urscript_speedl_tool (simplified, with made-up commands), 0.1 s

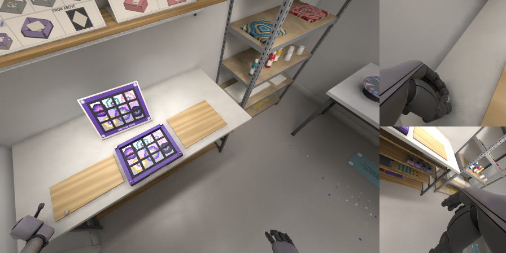R 323 774 -83, 16 99 -3, 3 3 100, 96, tips 15 -12 123, 26 105 124, 5 106 125, -16 106 122, -40 102 103. L -765 940 13, -5 100 3, 100 5 5, 12, tips 15 -34 124, 22 -63 125, 5 -60 124, -11 -40 61, -27 -38 55. Base. Camera 956, 0 85 53, 100 0 0

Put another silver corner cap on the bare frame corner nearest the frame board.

right: speedl(in_tool([0.000, 0.000, 0.000, 0.00, 0.00, 0.00]), a=5)
right: rq_move(0)
right: set_thumb([0.000, 0.000, 0.000])
right: set_index([0.000, 0.000, 0.000])
right: set_middle([0.000, 0.000, 0.000])
right: set_ring([0.000, 0.000, 0.000])
right: set_little([0.000, 0.000, 0.000])
left: speedl(in_tool([0.001, -0.002, -0.031, 0.00, 0.00, 0.00]), a=5)
left: rq_move(255)
left: set_thumb([0.003, -0.002, -0.011])
left: set_index([0.000, 0.000, 0.000])
left: set_middle([0.000, 0.000, 0.000])
left: set_ring([0.000, -0.005, -0.016])
left: set_little([0.000, 0.000, 0.000])
set_base([0.000, 0.000, 0.00])
